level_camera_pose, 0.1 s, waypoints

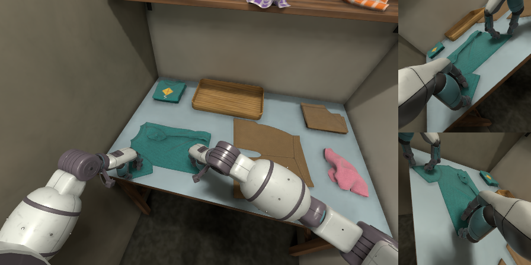R -1 696 373, 1 100 0, -51 0 86, 25, tips 21 35 153, 30 81 155, 6 81 155. L -281 695 355, 0 100 -1, -46 0 -89, 26, tips 21 -35 153, 30 -81 155, 6 -81 154. Base. Camera 1528, 0 78 63, 100 0 0
R500674343501600500449500586025t500500500i500500500m500500500 L430674339500600499454500411026t500500500i500500500m500500500 B500500500

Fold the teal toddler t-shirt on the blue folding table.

R500676344498600504449496586024t501502500 L430676339502600502454503411026
